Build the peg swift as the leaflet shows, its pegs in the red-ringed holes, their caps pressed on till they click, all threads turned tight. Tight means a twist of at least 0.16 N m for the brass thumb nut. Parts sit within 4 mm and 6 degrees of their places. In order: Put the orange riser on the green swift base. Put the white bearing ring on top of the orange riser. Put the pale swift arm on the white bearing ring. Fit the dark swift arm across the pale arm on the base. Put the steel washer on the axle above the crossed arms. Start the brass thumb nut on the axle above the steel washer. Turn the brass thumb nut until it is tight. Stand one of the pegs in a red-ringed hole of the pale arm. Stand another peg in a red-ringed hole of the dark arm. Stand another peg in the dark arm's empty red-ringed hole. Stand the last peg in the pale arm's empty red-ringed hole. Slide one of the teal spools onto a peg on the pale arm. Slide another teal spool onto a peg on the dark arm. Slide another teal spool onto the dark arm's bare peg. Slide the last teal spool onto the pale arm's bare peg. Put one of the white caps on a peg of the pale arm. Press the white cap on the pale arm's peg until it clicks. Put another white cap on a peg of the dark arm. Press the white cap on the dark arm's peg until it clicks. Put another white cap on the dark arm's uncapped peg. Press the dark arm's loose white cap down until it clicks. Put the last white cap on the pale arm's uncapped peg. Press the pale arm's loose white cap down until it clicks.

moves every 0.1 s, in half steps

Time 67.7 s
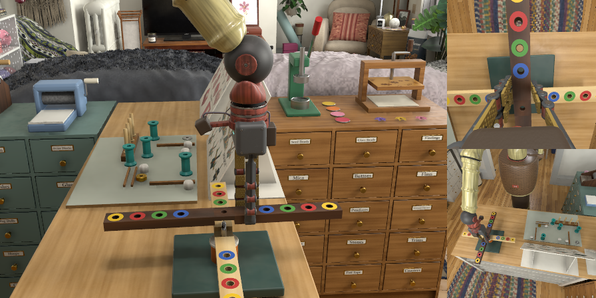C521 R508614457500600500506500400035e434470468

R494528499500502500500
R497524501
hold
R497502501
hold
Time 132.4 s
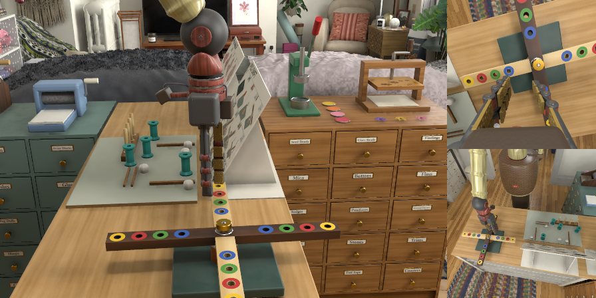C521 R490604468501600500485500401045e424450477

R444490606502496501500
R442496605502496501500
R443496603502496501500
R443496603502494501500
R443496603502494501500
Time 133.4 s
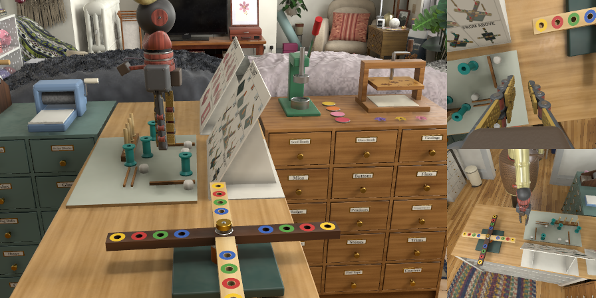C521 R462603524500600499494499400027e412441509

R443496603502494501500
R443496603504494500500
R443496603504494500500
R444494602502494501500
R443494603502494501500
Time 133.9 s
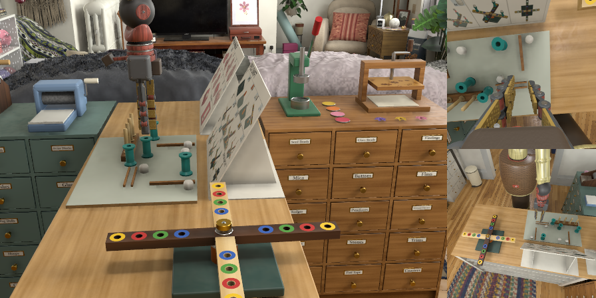C521 R449602548500600500499500400027e403440526

R443496603502494501500
R443496603
R444496602502496501500
R444496602
R444504602502496501500
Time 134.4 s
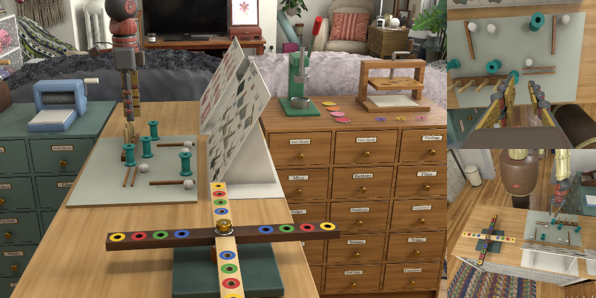C521 R435602575500600499503499400027e394441541

R448512595
R460526570502498501500
R477532540
R490522515
hold
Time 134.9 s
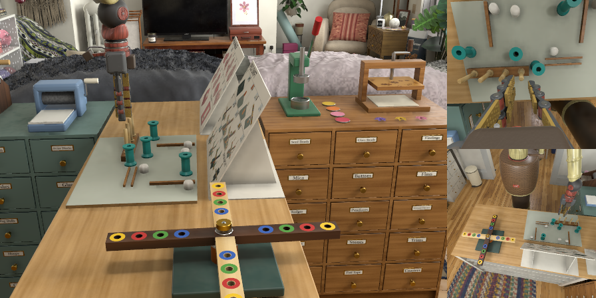C521 R425609593500600499505499400027e390448552

hold
hold
hold
hold
R501498498
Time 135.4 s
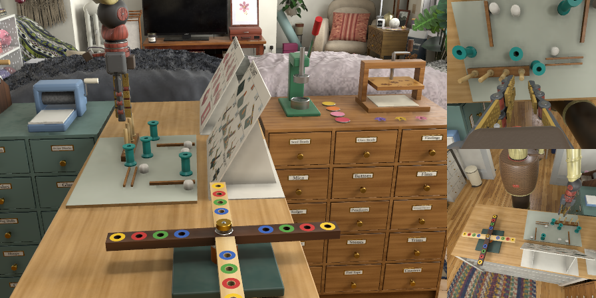C521 R425608593500600500505500400027e390448552

hold
hold
hold
R500516496
R501538494
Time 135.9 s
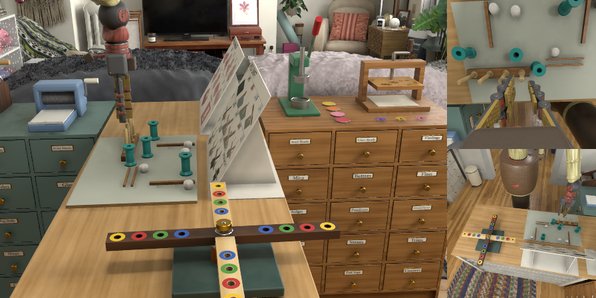C521 R426611593500600500505500400027e390449552

R499556493
R499554497503500499473
R499546497
R497532496
R498514499
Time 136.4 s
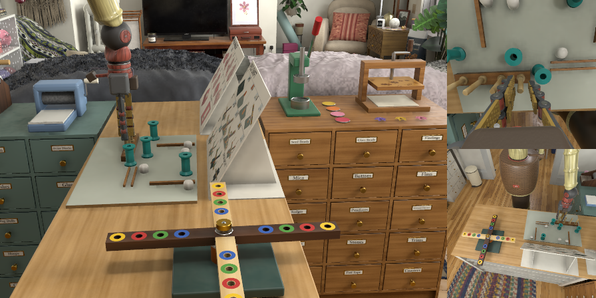C521 R426623593500600500505500400027e394459555

hold
hold
hold
hold
hold
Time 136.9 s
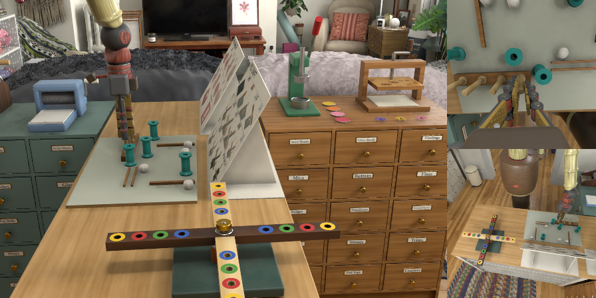C521 R426623593500600501505501400009e394460555

hold
R497478496
R497458496
R499432497
R498420495
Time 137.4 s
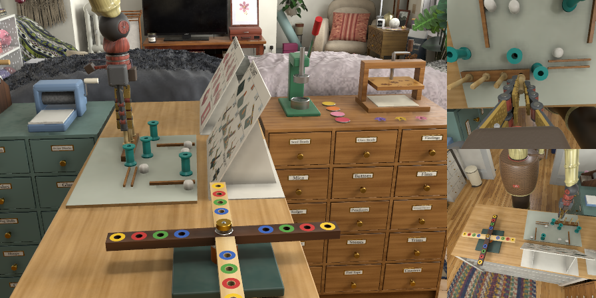C521 R426614593500600501505501400009e392454553

R502412487
R507416472497500501500
R521432446
R533450418
R541468397
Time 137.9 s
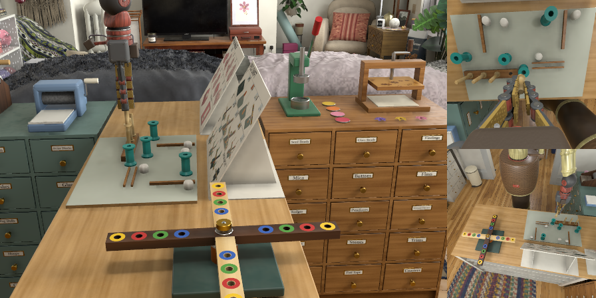C521 R431598580500600501505501400009e390439543

R543480392
R542490391
R543494394
R543496394
R543496392
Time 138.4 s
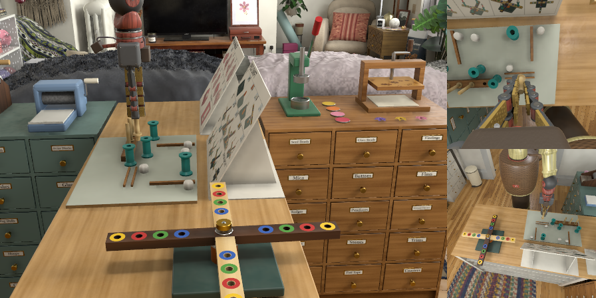C521 R442596554500600501505501400009e398435527

R543498389
R543498389
R543498392
R543498392
R543496392
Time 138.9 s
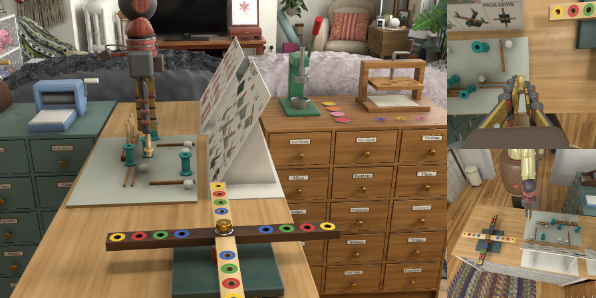C521 R453596526499600501505501400009e405434511

R544496390
R546496391
R546498391
R543498392
R543498392
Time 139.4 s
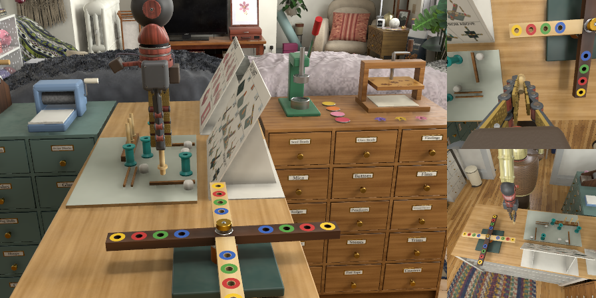C521 R465596499499600501505501400009e411435494

R545496393
R544496390
R544498390
R544498390
R543498392
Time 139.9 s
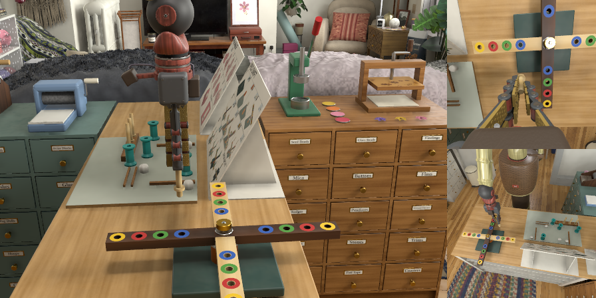C521 R476596472500600501505501400009e416439478

R545496393
R543496392
R543496392
R543496392
R543496394
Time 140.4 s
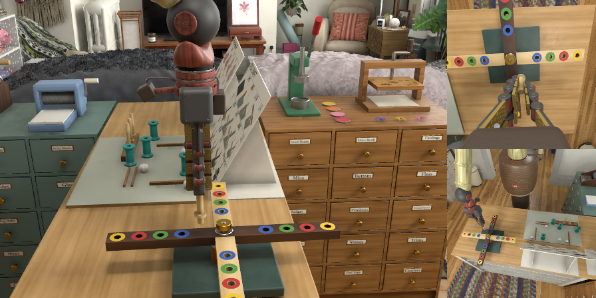C521 R488596445499600501505501400009e420446463

R543496394
R542498396
R543506398
R539514405
R528526431
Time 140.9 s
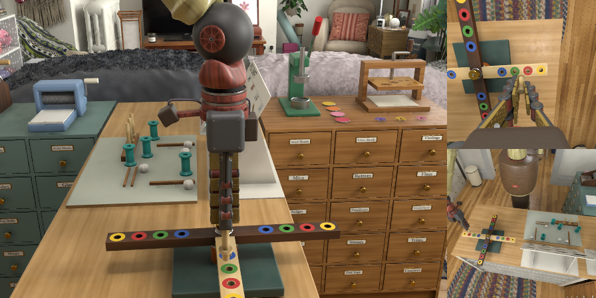C521 R498598421499600501505502400009e424457449

R515530461
R505520487496500498500
hold
hold
R496496504
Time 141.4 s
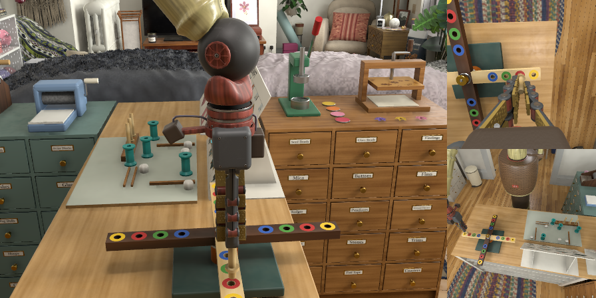C521 R500602415500600500505500400009e426463446

hold
hold
hold
R497496505
hold
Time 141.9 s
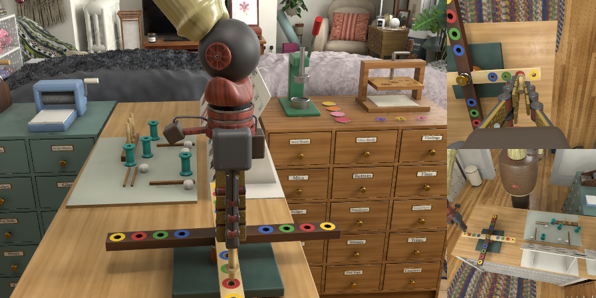C521 R500602415500600500505500400009e426463446

hold
hold
hold
R496504504
R495512506
R493516505
